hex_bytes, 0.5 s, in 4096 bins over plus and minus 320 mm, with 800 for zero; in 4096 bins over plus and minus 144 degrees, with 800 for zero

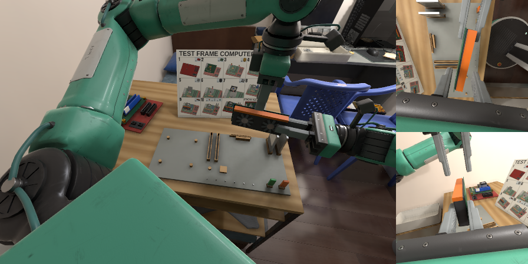R 218 322 321, -94 0 33, 33 0 94, 20. L 155 258 345, 0 100 0, -32 0 -95, 35. Base. Head 40 47. Camera 572, 0 73 68, 100 0 0

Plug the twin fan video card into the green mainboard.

800800800800800800FEC7F6805819800802803AD7800800800800800
